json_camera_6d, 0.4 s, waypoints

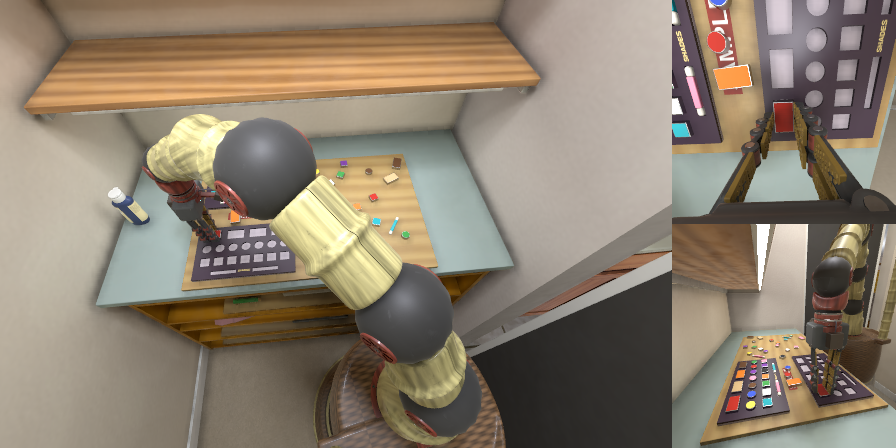R -363 21 855, -1 54 84, 10 84 -54, 28. Camera 776, 0 -55 -84
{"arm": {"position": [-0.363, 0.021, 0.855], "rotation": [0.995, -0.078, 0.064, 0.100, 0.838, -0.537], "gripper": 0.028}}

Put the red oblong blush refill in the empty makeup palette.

{"arm": {"position": [-0.362, 0.022, 0.855], "rotation": [0.995, -0.074, 0.066, 0.098, 0.839, -0.535], "gripper": 0.043}}
